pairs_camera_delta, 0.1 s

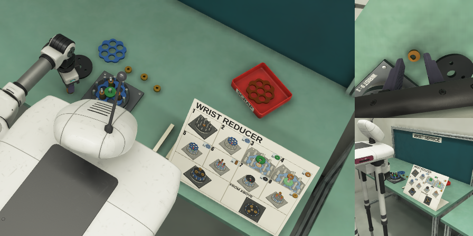R -375 -115 2023, -8 48 88, -48 -79 38, 37. Base. Camera 1791, 7 -47 -88

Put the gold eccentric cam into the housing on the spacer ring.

position x=-1 y=+10 z=+17 rotation rx=+0.0 ry=+0.1 rz=+0.0 | base forward=+0 left=+0 turn_left=+0.0
